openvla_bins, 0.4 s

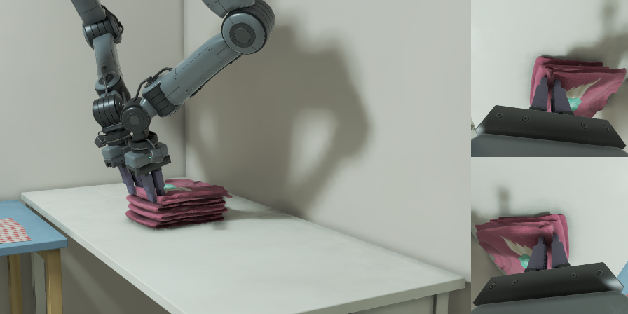R -193 91 1790, 17 91 38, -79 36 -49, 14. L -255 78 1880, 29 94 21, 80 -35 49, 13. Base. Camera 437, 0 -99 -15

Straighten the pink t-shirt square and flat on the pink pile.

128 127 128 127 128 127 27 128 126 128 128 128 128 33 128 128 128
